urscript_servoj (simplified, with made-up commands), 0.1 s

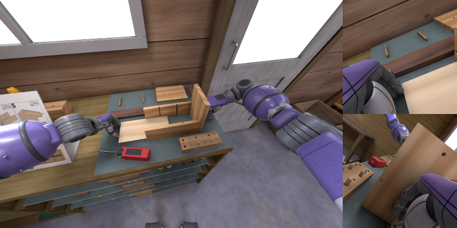R joints 83 33 -58 44 124 -89 -101, 539 -163 52, -8 42 -91, -17 89 42, 6, tips 15 36 125, 24 57 125, 6 56 125, -10 40 66. L joints 60 71 -61 121 29 -55 83, 467 262 32, 6 -21 -98, -96 -28 0, 50, tips 15 -14 124, 21 -79 125, 4 -80 125, -12 -80 122. Torso joints 440. Base. Head 0 49. Camera 161 0 500, 66 0 -75, 0 -100 0
right: servoj([1.4475, 0.5699, -1.0174, 0.7682, 2.1678, -1.5488, -1.7677])
right: rq_move(239)
right: set_thumb([0.015, 0.036, 0.125])
right: set_index([0.024, 0.057, 0.125])
right: set_middle([0.006, 0.056, 0.125])
right: set_ring([-0.010, 0.040, 0.066])
left: servoj([1.0483, 1.2434, -1.0658, 2.1158, 0.5056, -0.9643, 1.4497])
left: rq_move(122)
left: set_thumb([0.015, -0.014, 0.124])
left: set_index([0.021, -0.079, 0.125])
left: set_middle([0.004, -0.080, 0.125])
left: set_ring([-0.012, -0.080, 0.122])
set_torso([0.440])
set_base([0.000, 0.000, 0.0000])
set_head([0.0005, 0.8549])

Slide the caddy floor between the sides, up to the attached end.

right: servoj([1.4479, 0.5689, -1.0202, 0.7750, 2.1646, -1.5436, -1.7623])
right: rq_move(234)
right: set_middle([0.006, 0.060, 0.126])
left: servoj([1.0569, 1.1764, -1.0651, 2.1248, 0.4804, -1.0328, 1.4621])
left: rq_move(118)
left: set_thumb([0.018, -0.012, 0.124])
left: set_index([0.022, -0.078, 0.126])
set_base([0.000, 0.000, 0.0003])
set_head([-0.0023, 0.8519])
